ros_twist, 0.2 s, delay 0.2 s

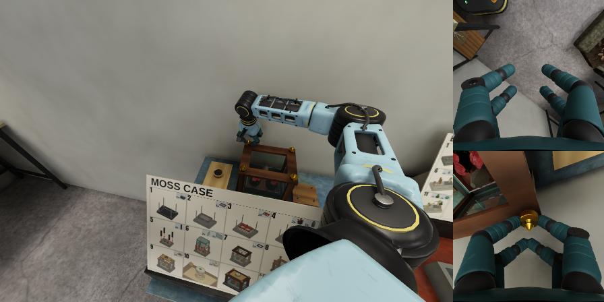R 502 -500 208, 12 -32 -94, 94 34 0, 18, tips 18 -16 130, 19 18 131, -19 4 127, -19 -6 127. L 444 393 297, 1 0 -100, 10 100 0, 36, tips 19 26 131, 19 -26 131, -19 -26 131, -19 26 131. Base. Head -39 44. Camera 117 -52 697, 56 -45 -70, -62 -78 0

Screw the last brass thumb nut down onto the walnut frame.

right_twist: {linear: {x: -0.028, y: 0.011, z: 0.000}, angular: {x: 0.04, y: 0.01, z: -1.86}}
right_gripper: {position: 0.004}
right_thumb: {thumb_x: 0.000, thumb_y: 0.000, thumb_z: 0.000}
right_index: {index_x: 0.000, index_y: 0.000, index_z: 0.000}
right_middle: {middle_x: 0.000, middle_y: 0.000, middle_z: 0.000}
right_ring: {ring_x: 0.000, ring_y: 0.000, ring_z: 0.000}
left_twist: {linear: {x: 0.000, y: 0.000, z: 0.000}, angular: {x: 0.00, y: 0.00, z: 0.00}}
left_gripper: {position: 0.036}
left_thumb: {thumb_x: 0.000, thumb_y: 0.000, thumb_z: 0.000}
left_index: {index_x: 0.000, index_y: 0.000, index_z: 0.000}
left_middle: {middle_x: 0.000, middle_y: 0.000, middle_z: 0.000}
left_ring: {ring_x: 0.000, ring_y: 0.000, ring_z: 0.000}
cmd_vel: {linear: {x: 0.000, y: 0.000}, angular: {z: 0.00}}
head: {pan: 0.00, tilt: 0.00}
